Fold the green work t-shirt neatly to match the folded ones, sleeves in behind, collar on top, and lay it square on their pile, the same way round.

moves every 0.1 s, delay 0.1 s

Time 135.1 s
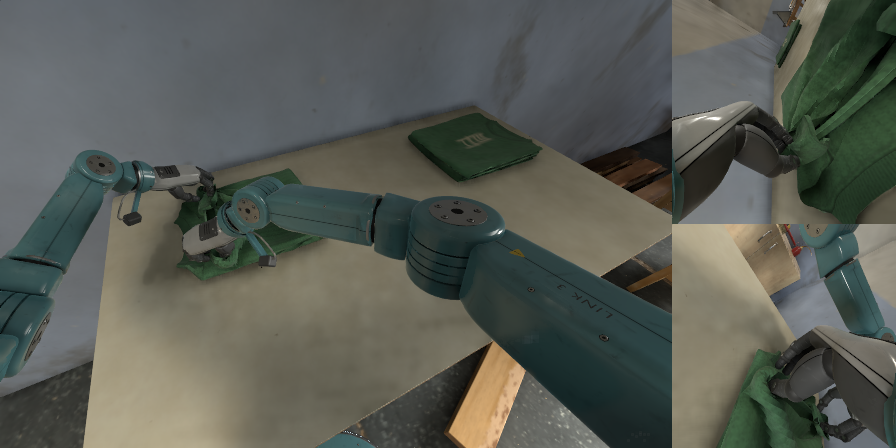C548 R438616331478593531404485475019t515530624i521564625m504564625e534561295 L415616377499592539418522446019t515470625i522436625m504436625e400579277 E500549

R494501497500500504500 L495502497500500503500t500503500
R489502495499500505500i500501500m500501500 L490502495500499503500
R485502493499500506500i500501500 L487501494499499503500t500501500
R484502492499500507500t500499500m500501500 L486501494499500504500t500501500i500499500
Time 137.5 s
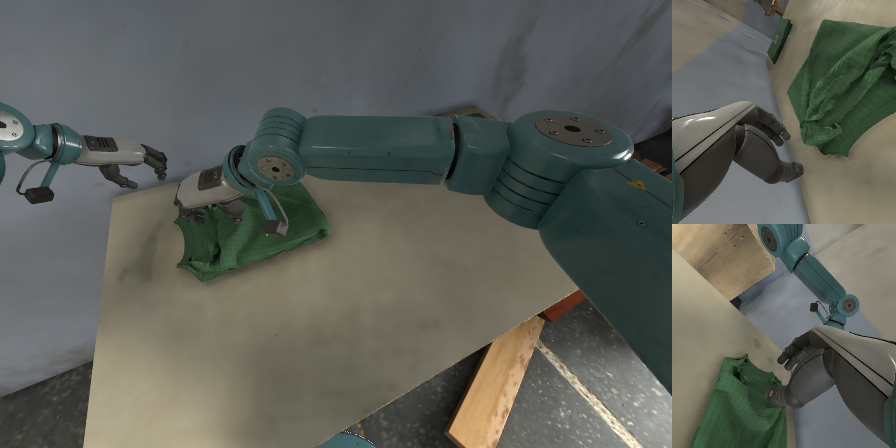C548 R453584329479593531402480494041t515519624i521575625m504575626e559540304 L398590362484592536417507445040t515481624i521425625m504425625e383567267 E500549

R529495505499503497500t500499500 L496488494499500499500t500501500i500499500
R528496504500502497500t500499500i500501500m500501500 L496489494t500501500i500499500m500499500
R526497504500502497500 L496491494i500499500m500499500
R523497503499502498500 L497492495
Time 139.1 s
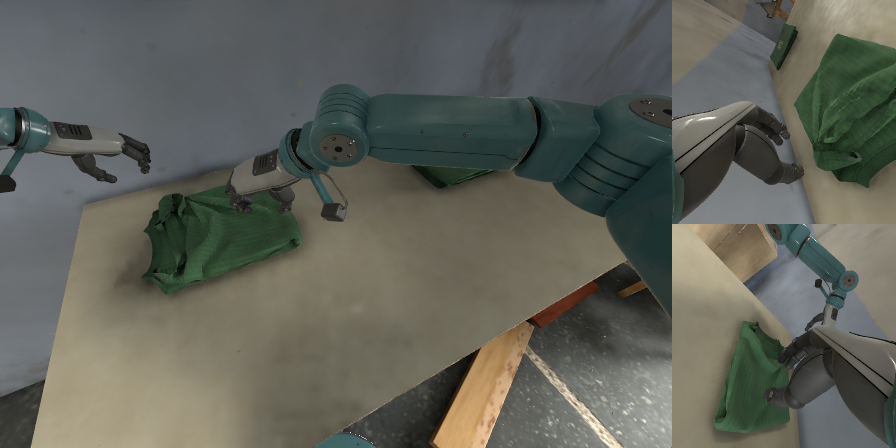C548 R471582332486594531401486499043t515518624i521576626m504576626e571537303 L396584359485593534417506445043t515482624i521424626m504424625e381565265 E500549

B520455500
B516464500
B511476500
B504490500
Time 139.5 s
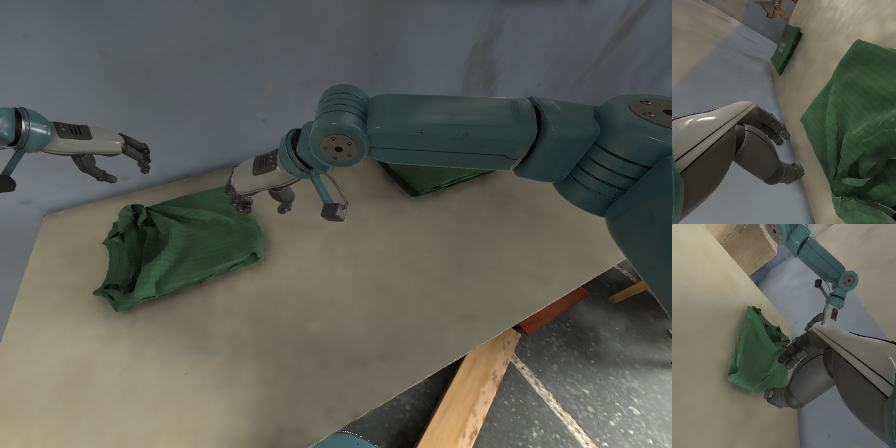C549 R471582331486594531401485499043t515518624i521576626m504576626e571537303 L396584358484593534417506445043t515482624i521424626m504424625e380565265 E500549

hold
hold
hold
hold
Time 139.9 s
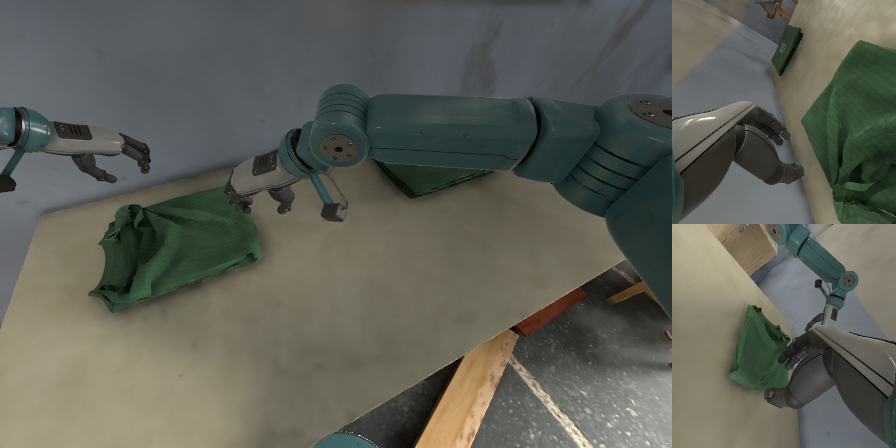C548 R471582331486594531401486499043t515518624i521576626m504576626e572537304 L396584359485593534417506445043t515482624i521424626m504424625e381565265 E500549

hold
hold
R496502501500499500500t500499500 L505501505
R492505502500498500500i500501500m500501500 L510502510t500501500i500499500m500499500
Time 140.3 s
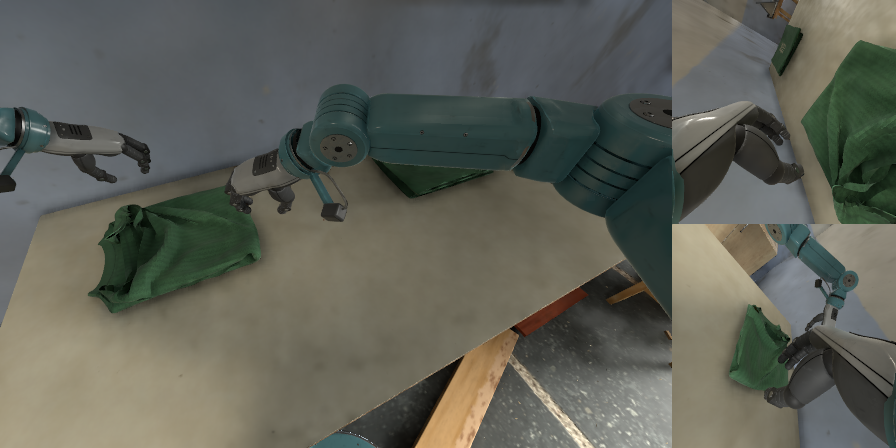C548 R470582332486594531401486499043t515518624i521576626m504576626e571537304 L397584359485593534417506445043t515482624i521424626m504424625e382565266 E500549

R489507503500497500500 L514503513499500501500
R488508503500497500500t500499500 L515504514i500499500
R487510503500496500500 L517506515t500501500
R487511504500496500500t500498500i500501500m500501500 L518507517500500501500i500499500m500499500
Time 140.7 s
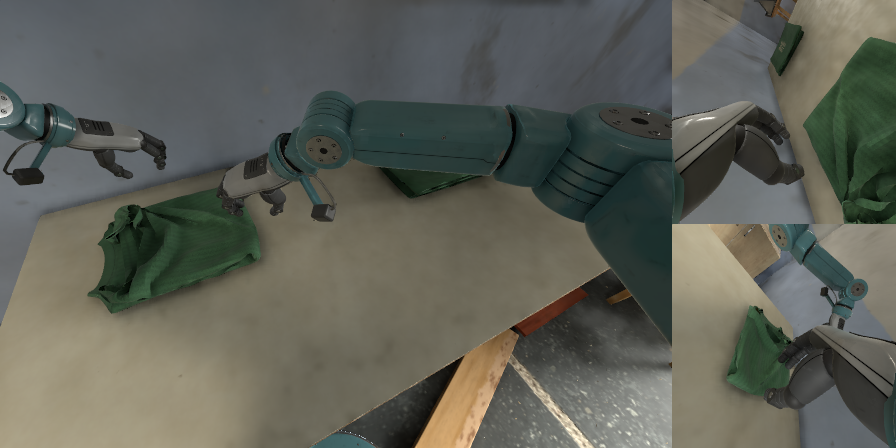C548 R465585333485594530401486494045t515517624i521577626m504577626e566540304 L403586365484593533416505445045t515483624i521423626m504423625e386565272 E500549

R486512505501496500500 L519509518499500501500t500501500
R486513505501495500500i500501500 L520510518499500501500t500502500i500499500m500499500
R487515504500495500500i500501500 L520512518
R487516504500495501500t500499500i500501500m500501500 L520513518499500501500i500499500m500499500
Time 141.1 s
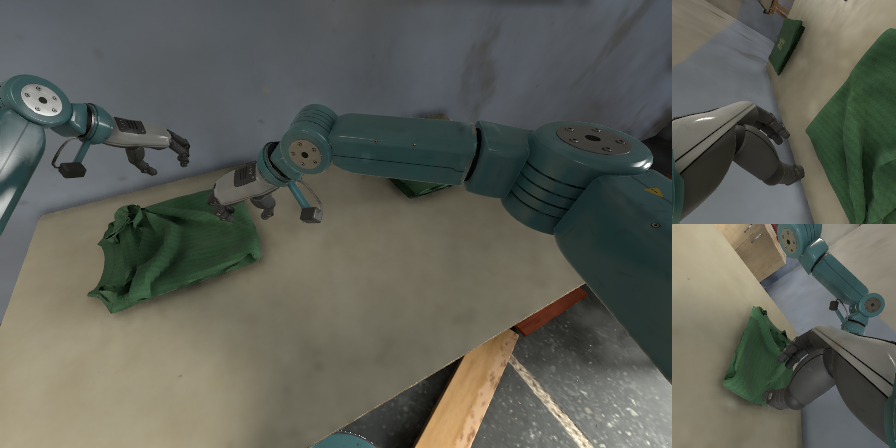C548 R459591335483594529402486487048t515515624i521578625m504578626e559545304 L411590373483593532416503445048t515485624i521422625m504422625e393566279 E500549

R488516505501495501500i500501500 L519514517i500499500
R490516505501495500500t500499500i500501500m500501500 L519515516499500501500t500501500i500499500m500499500
R491516505501496500500 L517516515i500499500
R491516504500497500500t500499500i500501500m500501500 L517516514499500501500i500499500m500499500
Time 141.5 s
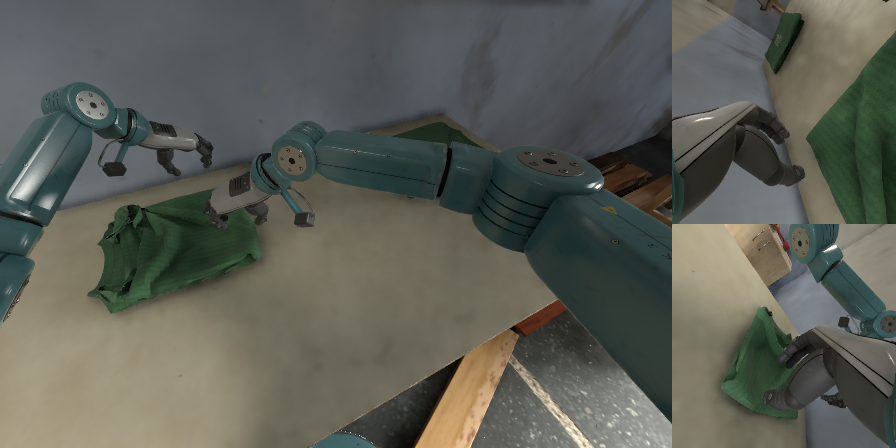C548 R455598337480594529403485480049t515515624i521579625m504579626e553551302 L419596380481593530416501445049t515486624i521421625m504421625e401567286 E500549

R493517504500498500500 L515516513499500502500
R494516504500498500500 L514517512i500499500
R495515503500498500500 L512518510499500501500
R496514503501498500500i500501500 L510517508
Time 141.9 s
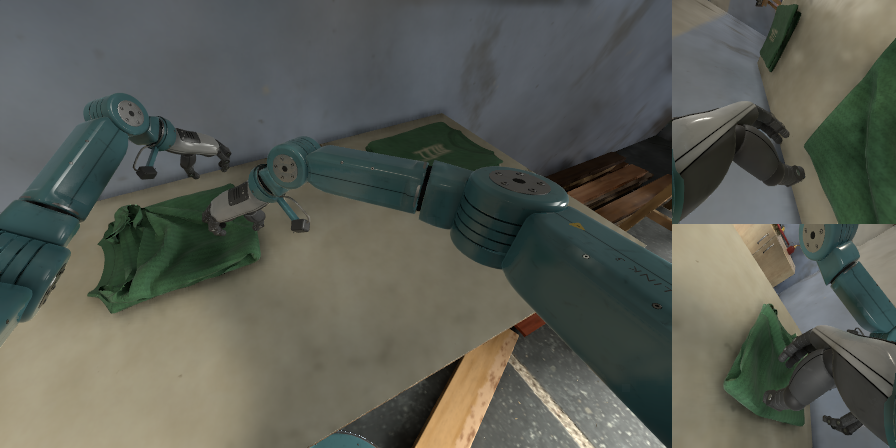C548 R452605338479594528404485477050t515514624i521579625m504580626e548556301 L425604385480594529416499445050t515486624i521420625m504420625e408567290 E500549

R497512502 L508515507499500501500
R498511502500499500500 L507513506
L505507503
R499502500
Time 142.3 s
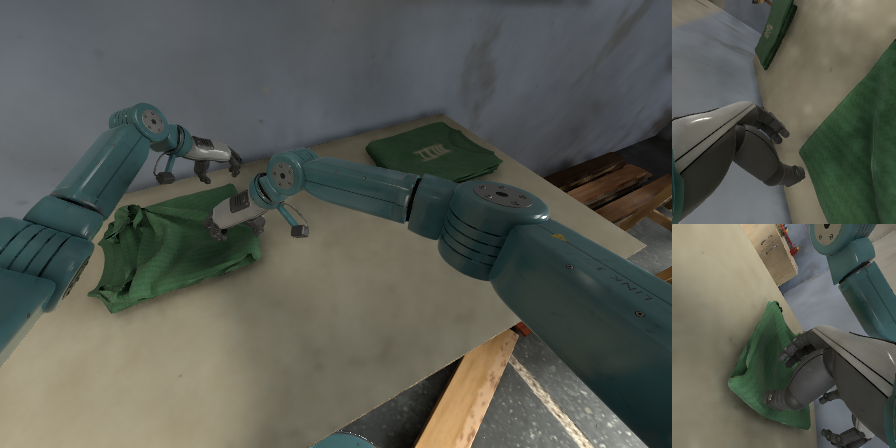C548 R451609339479594528404486475051t515514624i521580625m504580626e545559299 L428609387479594528416497445050t515486624i521420625m504420625e413567292 E500549

hold
hold
hold
R501503501 L500503500
R502506502 L500506500
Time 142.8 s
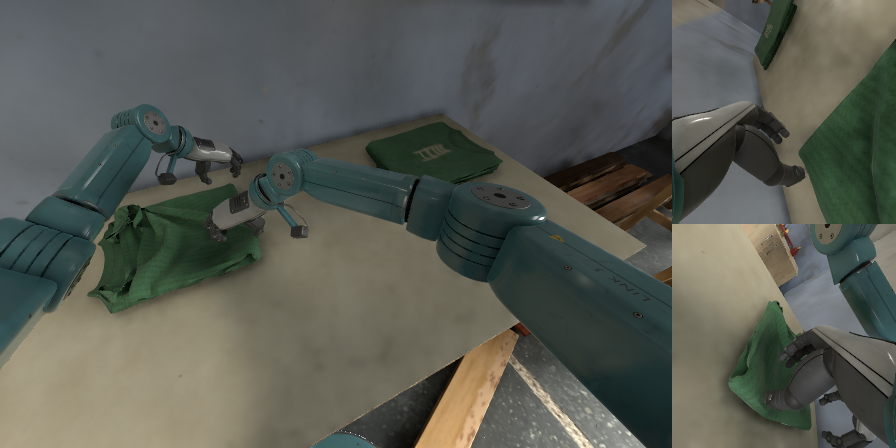C548 R451609339479594528404486475051t515514624i521580625m504580626e545559299 L428609387479594528416497445050t515486624i521420625m504420625e413567292 E500549

R502508502 L501509500
R502509502e500502499 L502510500
R502511502 L502511500
R502512501 L501512500
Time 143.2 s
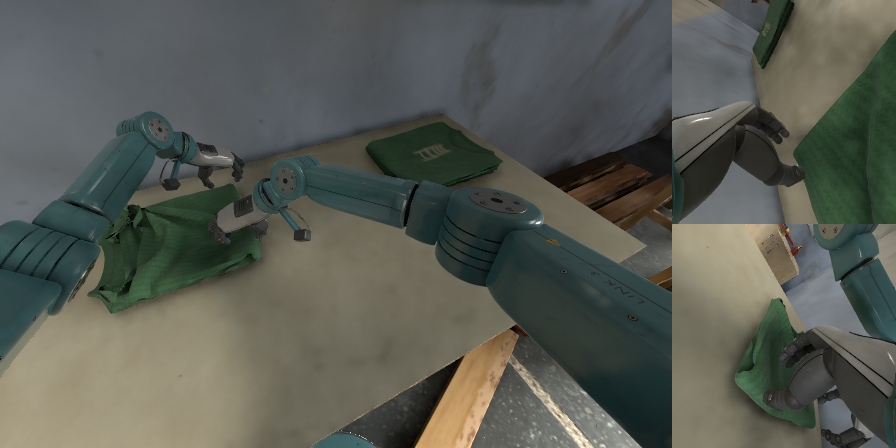C548 R452613340479594528404486475051t515514624i521580625m504580626e545561299 L428613387479594528416498445050t515486624i521420625m504420625e414568292 E500549

R501513501 L501512500
R501513501 L501512500
R501513500 L500513500
R500512500 L500513499
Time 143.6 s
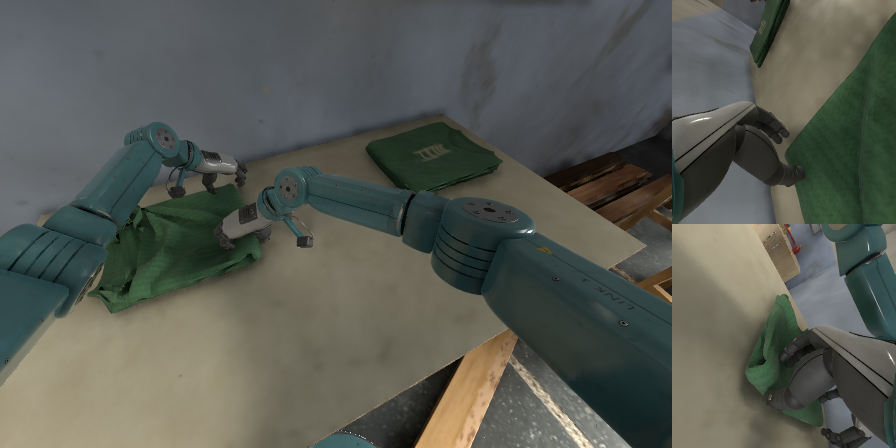C548 R452619340479594528404486475051t515514624i521580625m504580626e544564297 L428619387479594528416497445050t515486624i521420625m504420625e415570292 E500549

R500512500 L500512499
R499510500 L499511500
R499509500 L499509500
R499507500 L500507500t501501500
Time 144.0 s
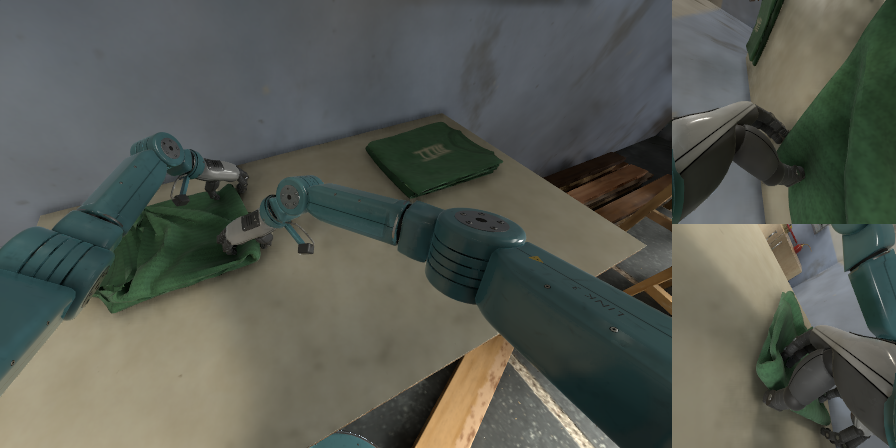C548 R452623340479594528404485475051t515514624i521580625m504580626e542566296 L428623387479594528416498445050t515486624i521420625m504420625e416571292 E500549

R500505500
Rt501499500 L499504500
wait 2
Ri500501500 L499503500
Rt502499501
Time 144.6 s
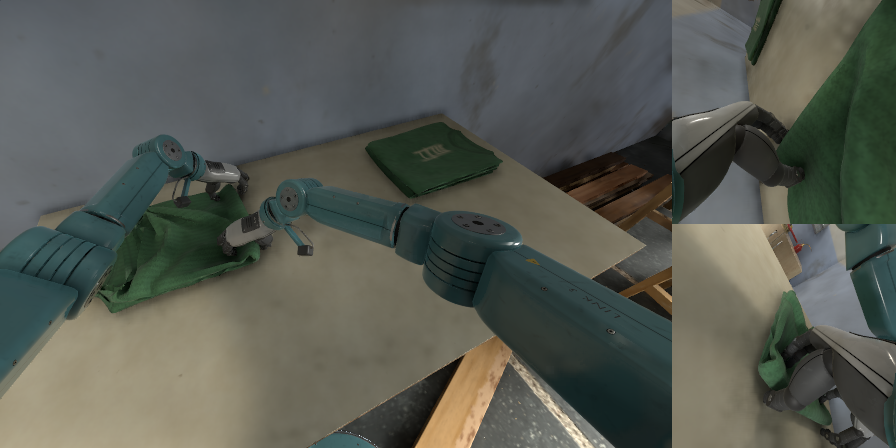C548 R452623340479594528404486475051t514514624i521580625m504580626e541567296 L428624387479594528416497445051t514486624i521420625m504420625e417571292 E500549

Lt502500501
Rt501502500i500499500m500499499 Lt502498500i500501500m500501500
R500504500t501506500i500496500m500497499 L498503500t501494500i500504500m500502500
R499504500t501512498i500492499m500495499 Lt501497500m500503500
Rt502521497i500487498m500493499 L498503499t501492499i500505499
R499503500t502521496i500485498m500492499 L498503499t501499500i500502500
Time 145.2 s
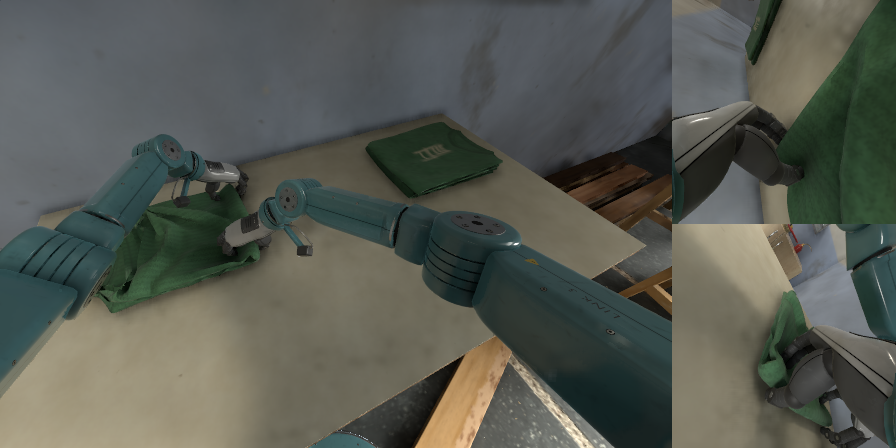C548 R451624340478594528404485475035t515525623i521575625m504575624e541567296 L428624387479594528416497445045t514484624i521424625m504423625e416571292 E500549

Rt502517496i500485498m500492499 L498503500t501497500i500502500m500501500
R500503500t501509498m500493499 L498503500t502486498i500509499m500505499
R499503500t500501500i500493499m500496500 Lt503473494i499517496m500510498
Rt500498501i500495499 L498503499t504465489i499522493m500513496
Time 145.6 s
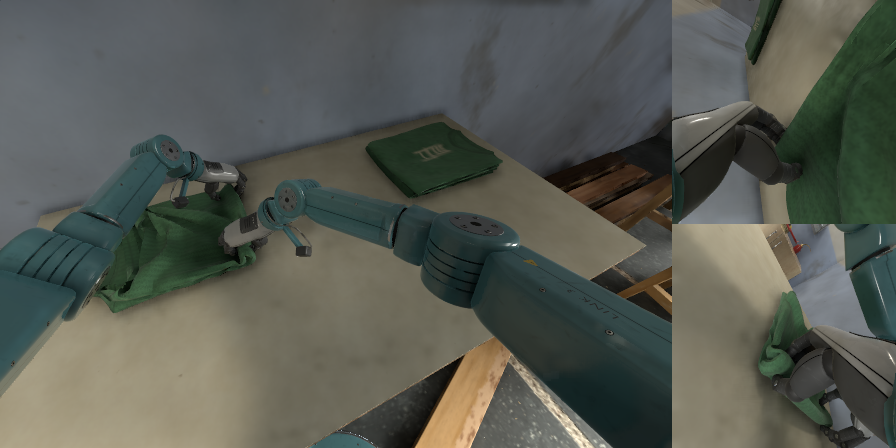C548 R451624340478593528404485476013t515538621i521565624m504566624e540567295 L427624386478594528416497445026t514473623i521434624m504428624e416571292 E500549

R500504500t500494502i500499500m500501501 Lt504474491i499517495m500511497
R500503500t500491502i500502501m500502501 L499502499t502488496i500510498m500507499
R500503500t500491502i500503501m500502501 L498502499t502495499i500507499m500503501
R499503500t500495502i501504502m500502501 Lt502496500i500506499
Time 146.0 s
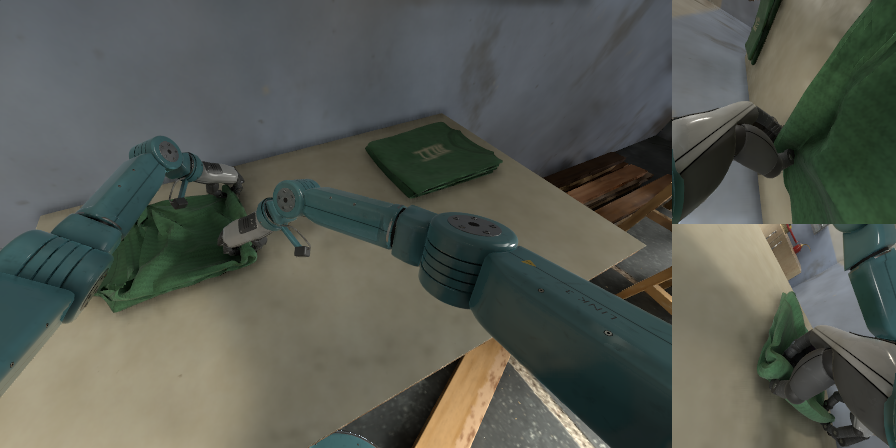C548 R450624340478594528404485475023t515529623i521565624m504568625e540567295 L427624386479594528416498445006t515460620i521441623m504437623e415572291 E500549

Rt500503500i500501501m500499500 L498502500t501499501i500505500m500502501
R499504499t501514497i500495499m500496499 L497502499t501500501i500504500
R498504499t502524492i500489496m500492497 Lt501501501
Rt504529488i500483494m501490497 Lm500502500
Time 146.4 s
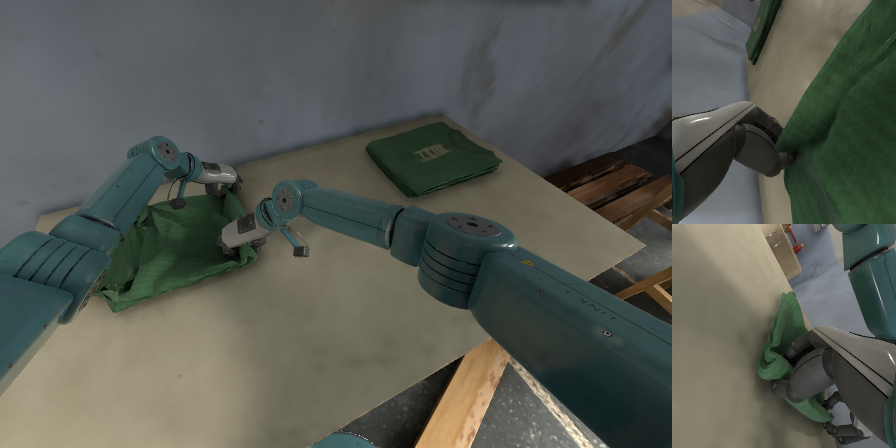C548 R449624340478593528404485475010t515538622i520562624m504564624e539567295 L426624386479594528416498445007t515461621i521441624m504438624e415572291 E500549

Rm501492497 L498503499
R500504499t504521490i499483494m500492497 L497503499t502495499i500506498m500503499
R499504499t504522489i499482493m500492497 Lt502489497i500511497m500506498
R499504499t504523489m500491497 L497503499t503482493i499516494m500508497
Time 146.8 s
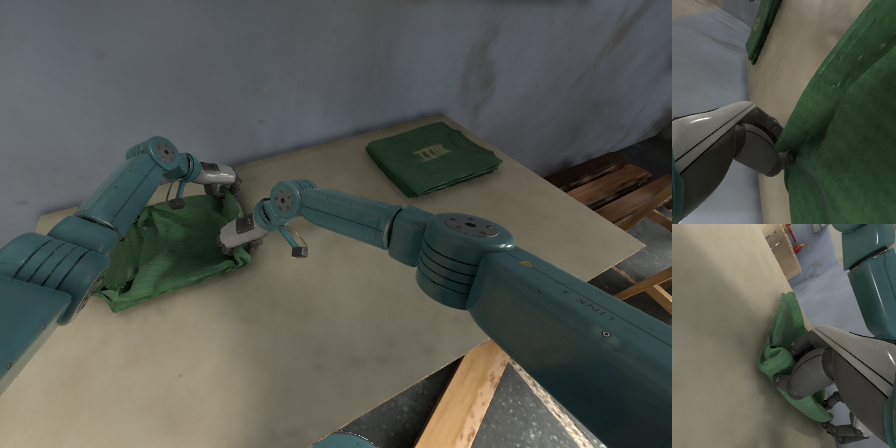C548 R449623340478593528404485476005t515541621i520561623m504562623e539567295 L426624386479594528416498445005t515461622i521441624m504439624e414572291 E500549

R499504499t504524488i500482493 Lt503479491i499518493m501509497
R499504499i500481493m500490497 L497503499t504475488i499520491m501510496
R499504499t504525488 Lt504474487i499521490m501510495
R498504499 L497503499t503473487i496521491m500511495
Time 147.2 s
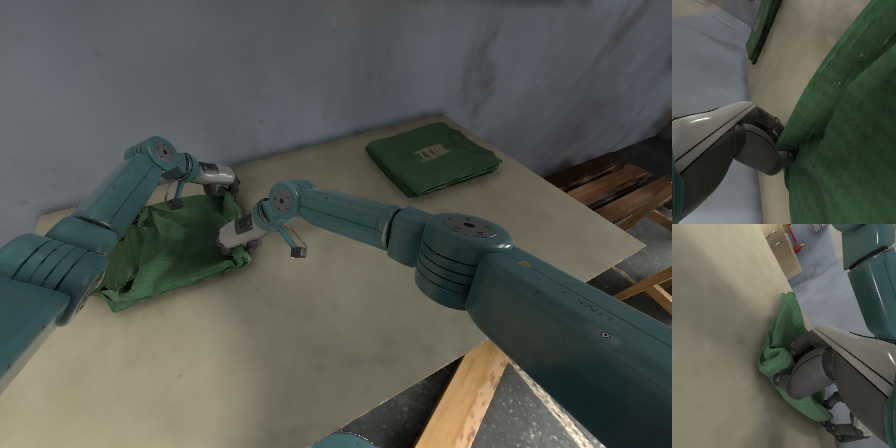C548 R449623340478593528404485476005t515541621i521560624m504561624e538567295 L425624385479594528416498445003t516460622i525443624m505441625e414572291 E500549

Rt504526487i499481492m501490496
R499505498t504527487i499481492 Li499522490m500512495
L498503500t506472486i500523490
Ri498481492 Lm501512495
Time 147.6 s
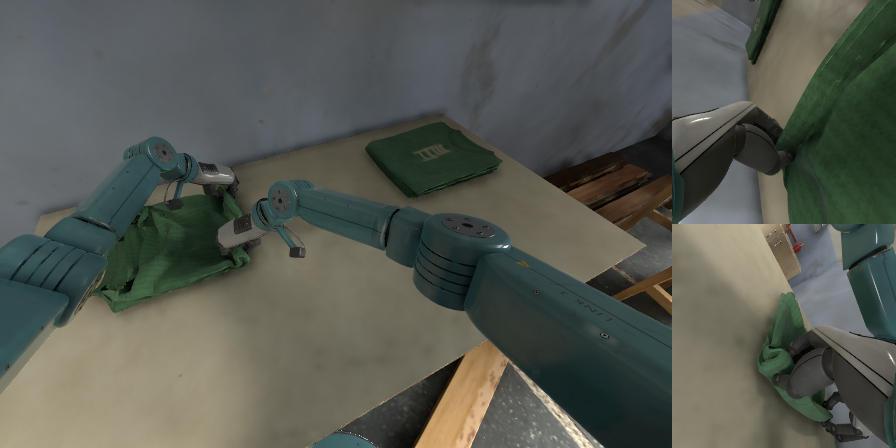C548 R448623339478593528404485476004t516541622i523560624m504561624e538567295 L425624385479594528416498445003t515460622i522443625m504441625e414572290 E500549

Rm500489495
R500505499i497480492m500489496 Li497523489m500513494
Lt505471485
Rt504528486
Rm501489495
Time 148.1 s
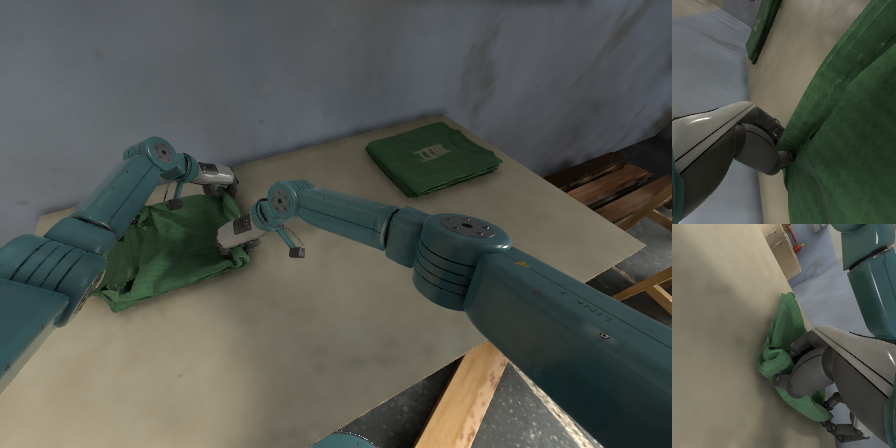C548 R448623339478593528404485475004t515540622i521559624m504560625e538567295 L425624385479594528416498445002t515461622i522443625m503442625e414572290 E500549

R500504499i499480491 L498503499
R499500499 L497499499t505470485
R499495499 L497494499
R498490499500500499500 L497489499500500499500
R497486499501500499500 L497486499
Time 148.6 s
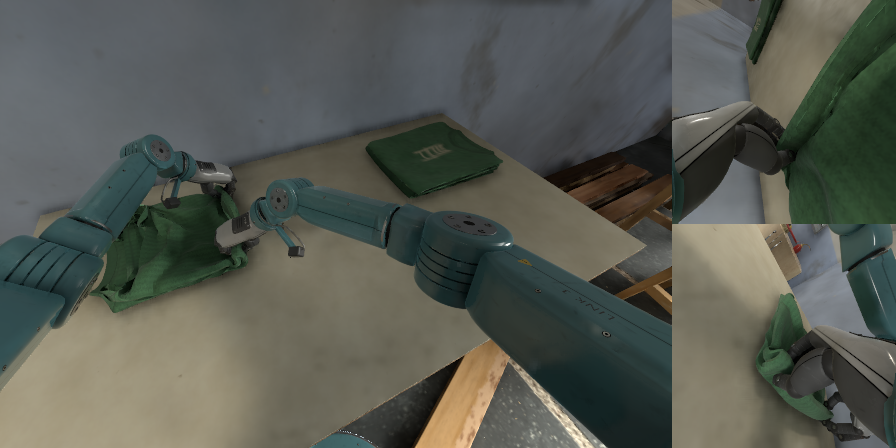C548 R448621339479594528404486475004t514541622i519560624m504560625e539565295 L424621384479594528416498445002t515461622i522443625m503443625e412572289 E500549

R497484498501500499500e501487505 L496484499501500499500i497523489
R497484498e501486505 L496483499
R496482498e501487505 L496482498501500499500
R495481498501500500500 L496481498501500499500
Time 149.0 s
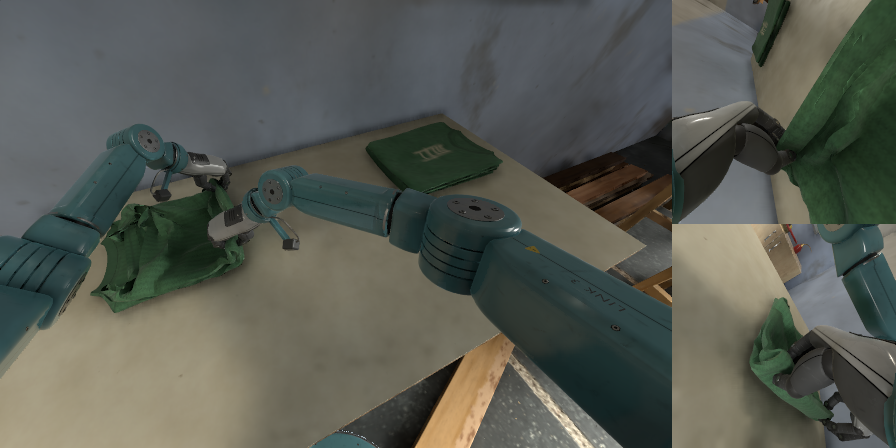C548 R446614338480594529404487475004t514541622i519560624m504560625e539560297 L423614384480594529416500445002t515461623i522444625m503443625e409571289 E500549

R495480498 L494480498501500499500
R495479497 L494479498501500499500
R494478497501500500500 L493478497502500498500
R493478497 L493478497
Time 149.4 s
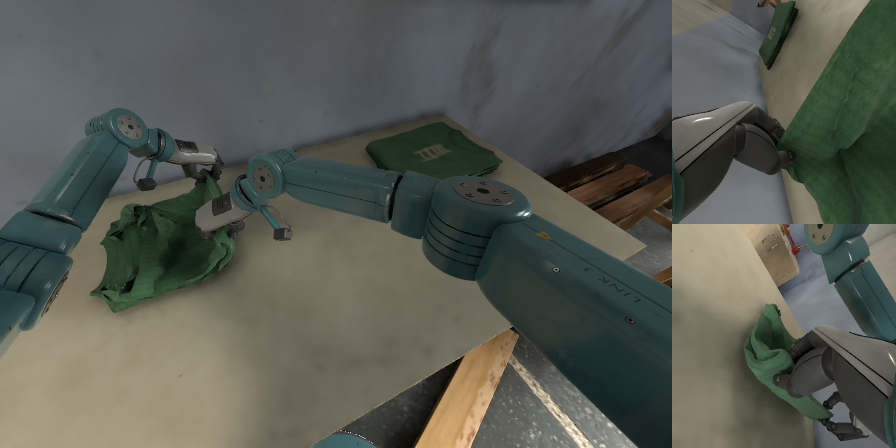C548 R444605337480593530404487475004t514541622i519560624m504560625e539555299 L420605383482593531416502445002t515461623i522444625m503443625e405569287 E500549

R492477497501500500500 L492478497501500499500
R493476497 L493476498502500499500
R494475497501500500500 L494475498502500498500
R495474497501500500500 L494474498
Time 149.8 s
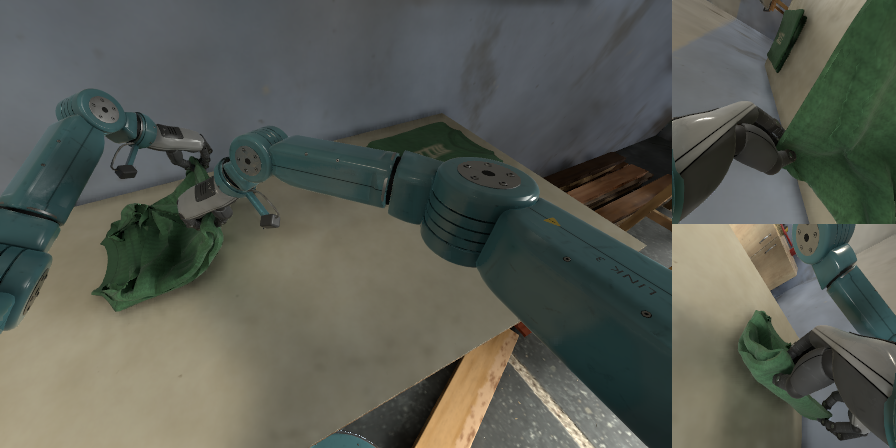C548 R441595336480593532404488475004t514541622i519560624m504560625e538549299 L417595382484593533417505445002t515461623i522444625m503443625e402566286 E500549

R496473497501500500500 L496473498502500499500
R497473499502500500500e501481501 L497473499502500499500
R497473499 L496473499502500499500
R497473499502500501500 L497472499502500499500
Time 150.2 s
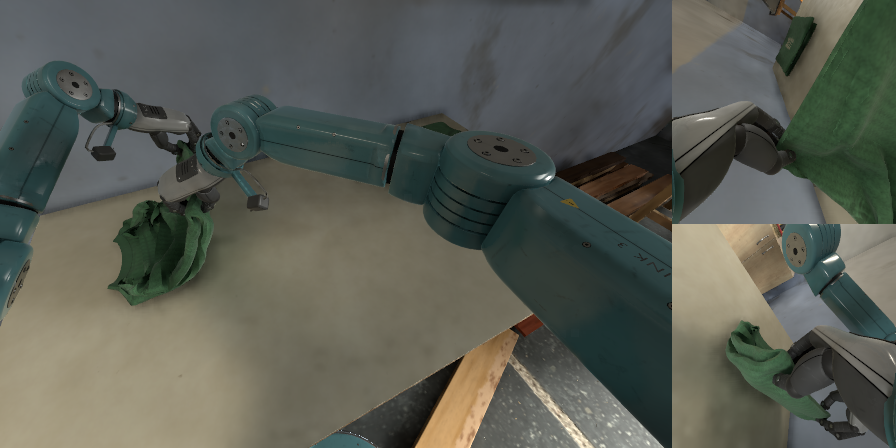C548 R440585335480592534404488475004t514541622i519560624m504560625e538544300 L416585381485592535417508445002t515461623i522444625m503443625e400564286 E500549

R497472499 L497472499502500500500e494487501
R498471500501500501500 L497472500502500500500
R498472500502500501500 L497473500502500500500
R498473500e499480498 L498473500502500499500
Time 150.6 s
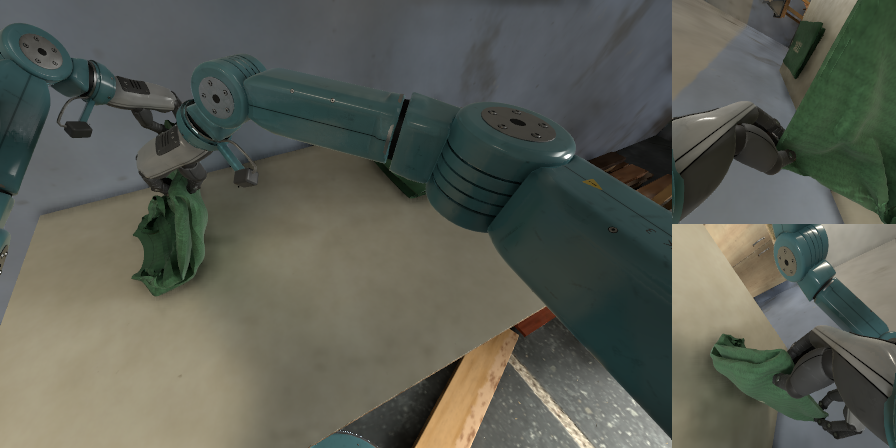C548 R438572335479591536404488474004t514541622i519560624m504560625e537536300 L414572381486591538417510446002t515461623i522444625m503443625e398557287 E500549

R498472500e497476497 L499473500502500499500
R498472500501501501500e498479497 L499473500502500499500
R499474500502500501500e498484498 L499474500502500500500
R500475501502500501500 L499474501502500500500
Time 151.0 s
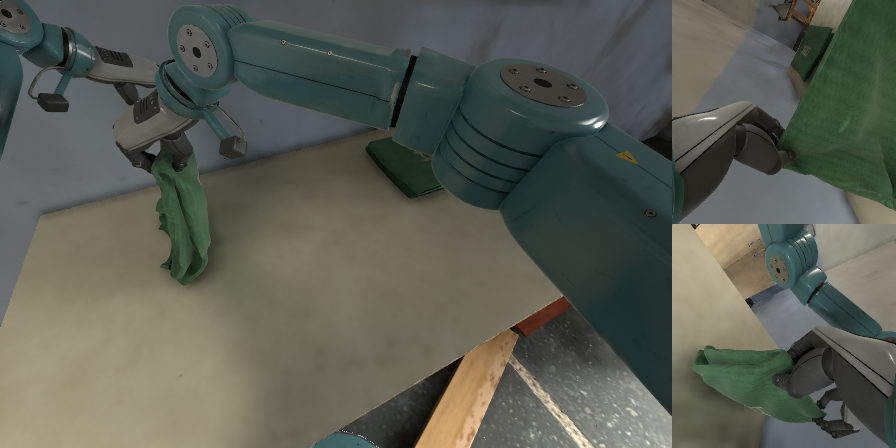C548 R438560335478590538404487474004t514541622i519560624m504560625e536528299 L414560381487590541417512446002t515461623i522444625m503443625e398552289 E500549

R500476501 L500475501502500500500
R500476501501500500500e498482495 L500476502502500500500
R501476501502500501500e500481496 L501477502502500500500
R502477502 L502478502502500500500
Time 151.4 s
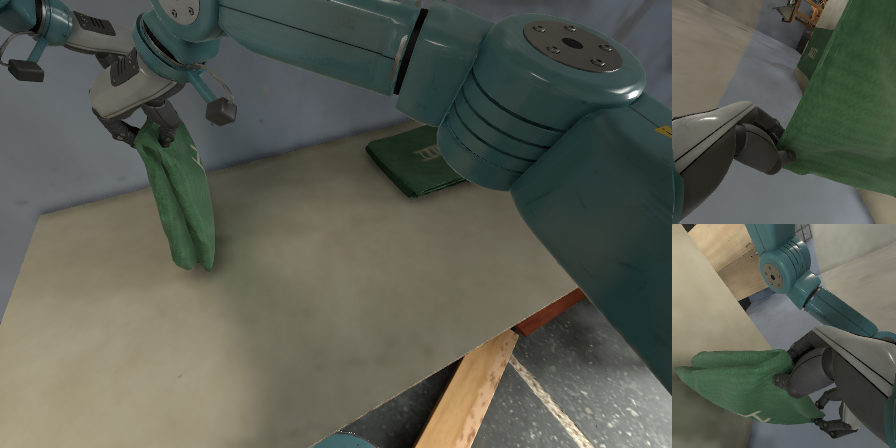C549 R438550335477589540404487474004t514541622i519560624m504560625e536521297 L414550382487589543417514446002t515461623i522444625m503443625e399546291 E500549

R503479502501500501500 L503478502502500500500
R503481502501500500500 L502481502
R503481504 L502482503501500499500
R503482503501500500500e499485495 L502482503502499499500e504493502
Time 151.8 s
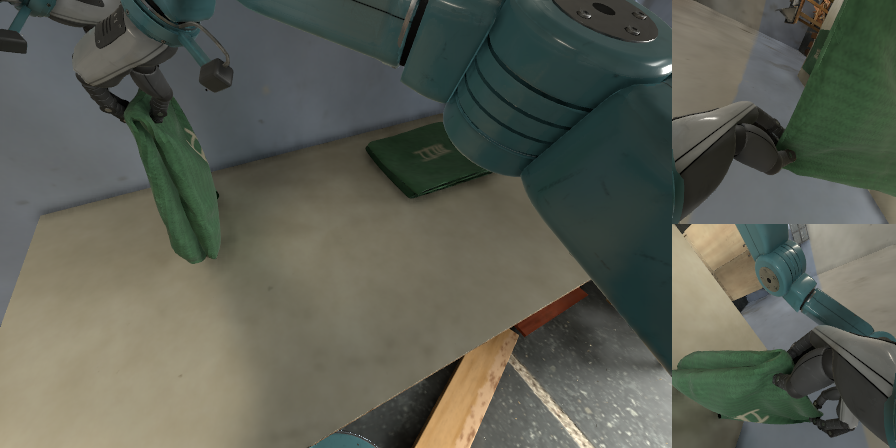C548 R439541337477588540404487474004t514541622i519560624m504560625e535517296 L415541383487588545417515447002t515461623i522444625m503443625e402540292 E500549

R503483502502500501500e500485495 L503483502e504489503
R503484503 L503485502501500500500
R503486502 L503485502
R502489501 L502489502501500500500
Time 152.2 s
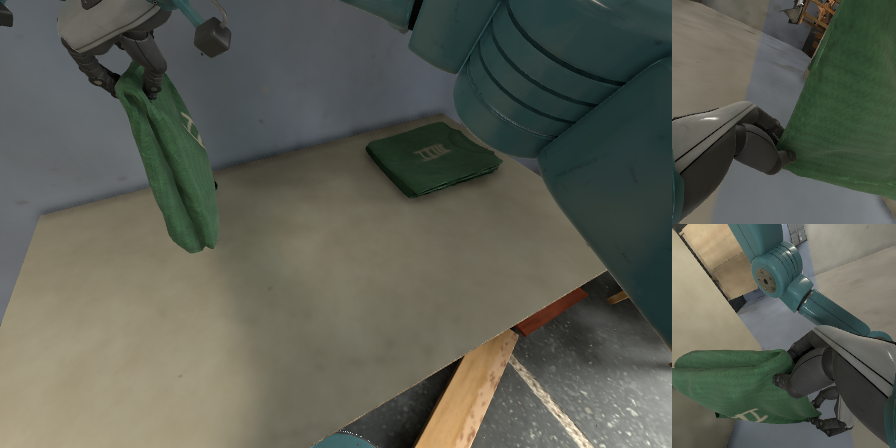C548 R440535338476588542404486474004t514541622i519560624m504560625e535513294 L416535384488588547417517447002t515461623i522444625m503443625e403537293 E500549

R501492501 L501493502
hold
hold
hold
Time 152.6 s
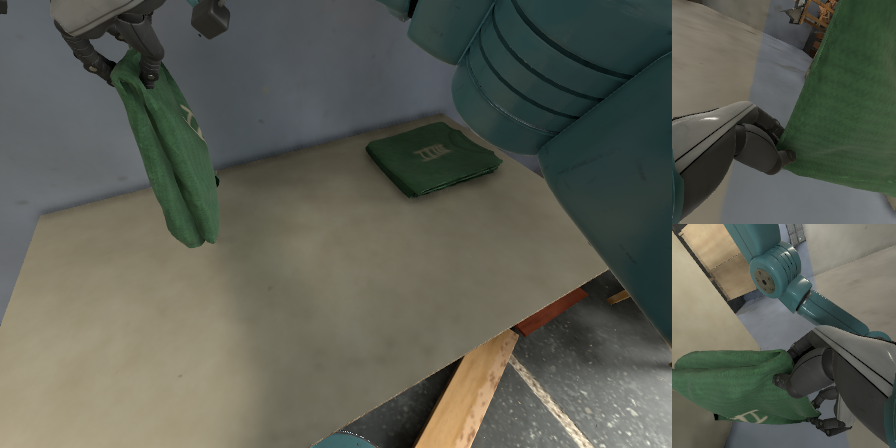C548 R440533338476588542404486474004t514541622i519560624m504560625e534512293 L416533385487587547417517447002t515461623i522444625m503443625e404534294 E500549

hold
hold
R500500500
hold
